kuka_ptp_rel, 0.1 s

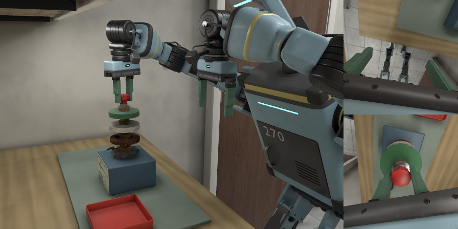R joints 142 29 -95 63 -73 107 -78, 590 -238 309, 0 0 -100, 92 40 0, 36. L joints 145 19 -84 92 119 -103 78, 432 49 326, 0 0 -100, 0 -100 0, 110. Torso joints 417. Base. Camera 876 700 507, -43 -87 -25, -90 44 1

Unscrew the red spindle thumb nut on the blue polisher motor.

R: PTP_REL {A1 -0.61, A2 -0.05, A3 1.18, A4 -0.17, A5 -0.87, A6 0.58, A7 -12.10}
R: GRIP(25.4)
